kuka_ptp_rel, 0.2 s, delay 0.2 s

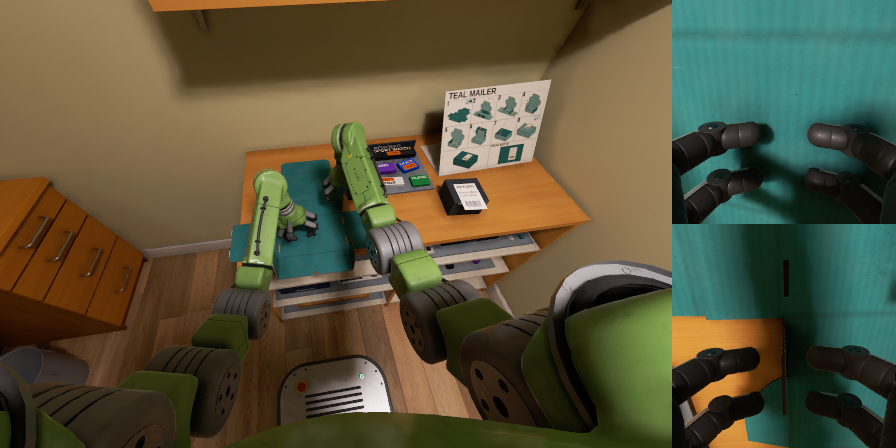R joints -8 32 26 47 138 123 55, 657 -114 821, 10 4 -99, 0 100 4, 30, tips 18 -23 131, 18 23 131, -18 23 130, -18 -23 131. L joints -12 20 17 71 61 -131 -26, 558 36 766, 1 -22 -97, 0 97 -22, 30, tips 18 23 131, 18 -23 130, -18 -23 131, -18 23 131. Torso joints 637. Base. Camera 100 -11 1472, 56 -8 -82, -15 -99 0

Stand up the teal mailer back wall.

R: PTP_REL {A1 0.00, A2 0.04, A3 -0.11, A4 -0.05, A5 0.11, A6 -0.18, A7 0.10}
R: GRIP(31.0)
L: GRIP(37.4)
